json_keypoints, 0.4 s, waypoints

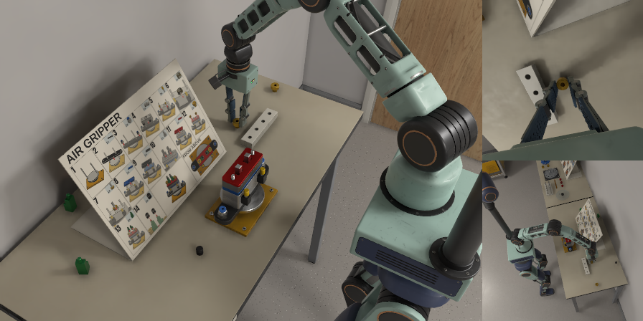R 571 -202 39, 0 0 -100, 100 -6 0, 26. Base. Camera -3 801 1054, 34 -61 -72, -87 -50 1
{"arm": {"points": [571.2, -202.5, 159.3, 548.6, -201.1, 39.3, 594.2, -203.7, 39.4]}, "base": [0.0, 0.0, 0.000]}

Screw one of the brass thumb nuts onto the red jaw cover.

{"arm": {"points": [536.4, -157.9, 262.7, 518.4, -164.5, 142.7, 553.8, -150.9, 142.7]}}
